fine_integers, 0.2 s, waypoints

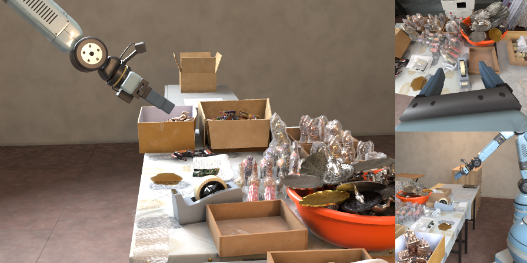R 530 518 1068, 43 68 -60, 86 -50 5, 81. Camera 1402 -334 1306, -64 72 -25, 75 66 -1
53047,51832,106757,-21461,-12684,-11190,8100

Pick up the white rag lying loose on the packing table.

52605,53534,105358,-21771,-12705,-10873,7600
